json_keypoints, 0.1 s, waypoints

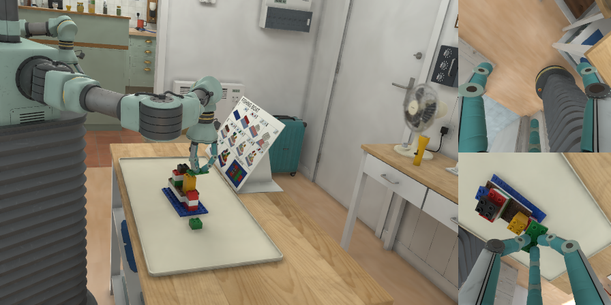R 371 -469 161, 1 0 -100, -27 -96 0, 14, tips 0 -16 146, 12 7 146, -12 7 146. L 417 407 230, 0 0 -100, 70 -71 0, 142, tips 0 82 147, 71 -41 147, -71 -41 147. Base. Camera -472 -1247 648, 73 58 -35, 65 -75 12
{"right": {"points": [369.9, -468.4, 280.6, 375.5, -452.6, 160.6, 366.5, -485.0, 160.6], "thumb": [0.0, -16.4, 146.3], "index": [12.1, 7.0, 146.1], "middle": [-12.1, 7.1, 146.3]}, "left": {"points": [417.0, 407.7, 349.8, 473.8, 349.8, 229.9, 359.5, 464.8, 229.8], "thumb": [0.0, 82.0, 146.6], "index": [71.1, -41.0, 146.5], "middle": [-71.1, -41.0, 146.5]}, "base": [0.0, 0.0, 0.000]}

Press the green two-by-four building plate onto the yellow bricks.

{"right": {"points": [373.1, -435.8, 272.9, 377.7, -426.9, 152.9, 370.3, -445.5, 152.9], "thumb": [0.0, 0.0, 137.8], "index": [-6.4, -3.5, 134.0], "middle": [8.4, -4.5, 132.8]}, "left": {"points": [417.2, 407.8, 349.6, 474.2, 349.8, 229.7, 359.9, 464.8, 229.5]}, "base": [-0.5, 0.0, 0.000]}
